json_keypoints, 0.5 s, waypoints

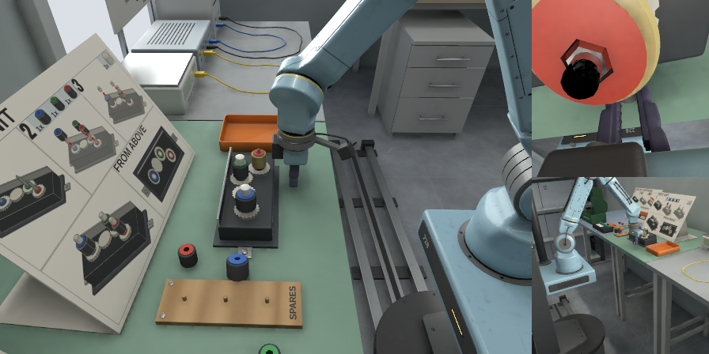R 469 -78 25, 1 0 -100, 0 -100 0, 15. Camera 499 474 491, 3 -77 -64, -100 -3 -1
{"arm": {"points": [467.6, -77.5, 145.0, 468.7, -60.3, 25.0, 468.7, -94.9, 25.0]}}

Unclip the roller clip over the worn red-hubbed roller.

{"arm": {"points": [466.6, -77.3, 133.5, 467.9, -67.3, 13.5, 467.8, -87.6, 13.5]}}
